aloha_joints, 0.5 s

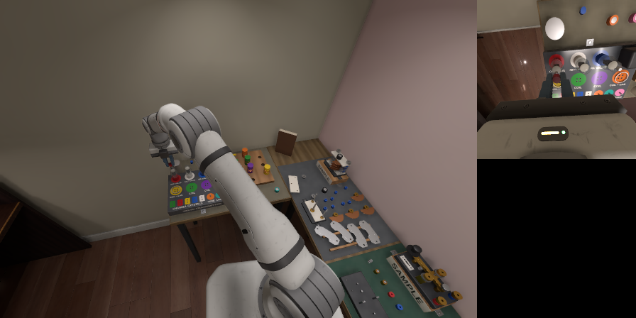R joints -35 57 65 0 59 28, 627 392 869, 0 0 -100, 12 -99 0, 15. Torso joints 496. Base. Camera 3 141 1528, 68 -8 -73, -11 -99 0
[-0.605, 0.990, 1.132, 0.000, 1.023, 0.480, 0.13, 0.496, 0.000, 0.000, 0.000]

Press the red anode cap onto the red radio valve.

[-0.605, 1.012, 1.138, 0.000, 0.995, 0.481, 0.00, 0.496, 0.000, 0.000, 0.000]
